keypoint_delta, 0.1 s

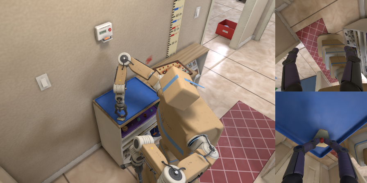R -113 1256 990, 0 100 0, 99 0 -14, 9, tips 0 -11 146, 0 14 147. L 10 1104 470, -1 100 0, -32 0 95, 126, tips 0 75 146, 0 -74 147. Base. Camera 1286, 1 70 71, 100 -1 0

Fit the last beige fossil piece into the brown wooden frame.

R500496500510501499491501502t500503498i500495498 L500500500 B500500500
